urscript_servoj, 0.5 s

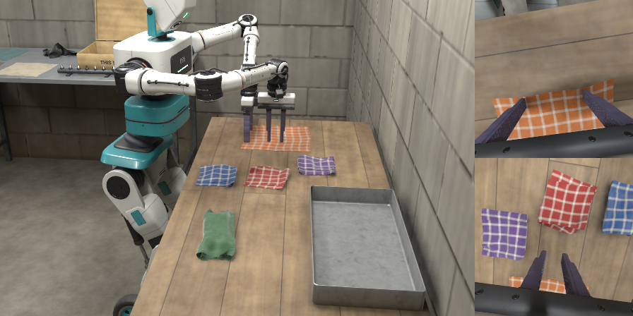R joints 94 15 -92 76 94 -90 -39, 515 -47 103, 0 0 -100, -98 -18 0, 34. L joints 108 45 -124 126 88 -66 88, 351 185 15, 0 0 -100, -18 98 0, 125. Torso joints 333. Base. Camera 914 -1910 876, -25 88 -41, 96 28 0
servoj([1.6392, 0.2612, -1.5975, 1.3319, 1.6399, -1.5740, -0.6775]) # right
rq_move(188) # right
servoj([1.8811, 0.7808, -2.1597, 2.1987, 1.5380, -1.1478, 1.5401]) # left
rq_move(5) # left
set_torso([0.333])
set_base([0.000, 0.000, 0.0000])

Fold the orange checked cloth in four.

servoj([1.6400, 0.2488, -1.6060, 1.3307, 1.6427, -1.5656, -0.6668]) # right
servoj([1.9031, 0.7963, -2.1475, 2.2049, 1.5652, -1.1657, 1.5007]) # left
set_torso([0.334])
set_base([0.000, 0.000, 0.0003])
